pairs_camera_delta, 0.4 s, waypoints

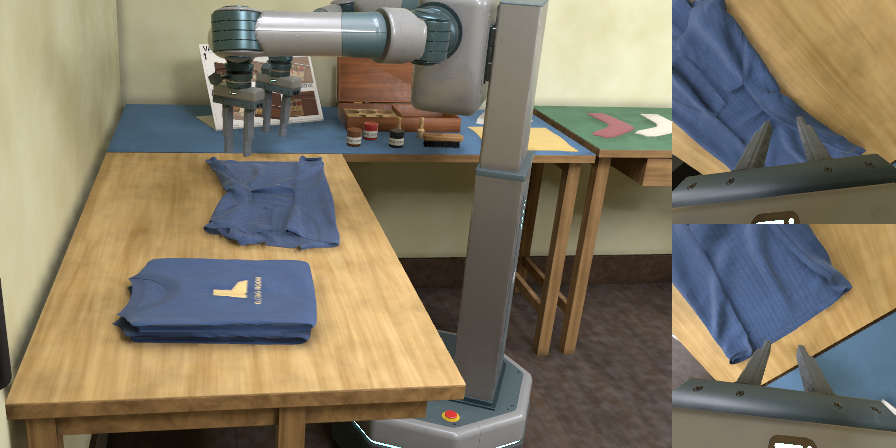R -182 -278 2322, -11 92 38, -85 -28 44, 48. L -255 -194 2042, -6 93 37, -88 -23 42, 47. Base. Camera 710, 5 -93 -37

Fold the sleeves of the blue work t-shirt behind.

R: position x=-89 y=+10 z=-24 rotation rx=+2.8 ry=-28.0 rz=-7.3 | L: position x=+45 y=+61 z=-139 rotation rx=+1.5 ry=-24.6 rz=-10.1 | base forward=+0 left=+0 turn_left=+0.0
